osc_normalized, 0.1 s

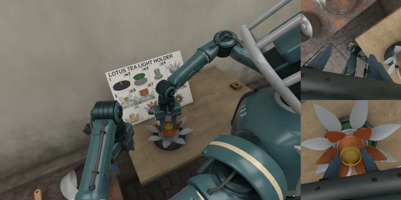R 405 77 943, 1 0 -100, 47 88 0, 44. L 340 343 1052, -1 1 -100, 39 -92 -2, 84. Base. Camera -4 452 1571, 62 -45 -64, -66 -75 -11

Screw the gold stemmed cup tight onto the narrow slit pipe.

[0.001, 0.002, -0.001, 0.002, 0.005, -0.340, 0.37, 0.000, 0.000, 0.000, 0.000, 0.000, 0.000, -0.53, 0.000, 0.000, 0.000]
